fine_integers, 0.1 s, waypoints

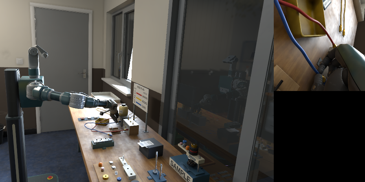R 671 -156 31, 45 -9 -89, 0 99 -10, 0, tips 19 37 106, 19 53 107, 7 45 63, -10 43 56, -22 42 51. Base. Camera 172 -1677 653, 39 90 -20, 92 -39 5
67083,-15626,3056,-379,26683,-1370,0,1888,3715,10568,1928,5256,10726,661,4486,6284,-1005,4345,5562,-2219,4187,5080,0,0,0

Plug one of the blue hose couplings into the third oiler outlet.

68401,-15684,3445,-286,26571,-1393,0,1970,5111,9930,2163,3985,10001,656,4481,6452,-1014,4365,5531,-2187,4186,5084,-13,2,0
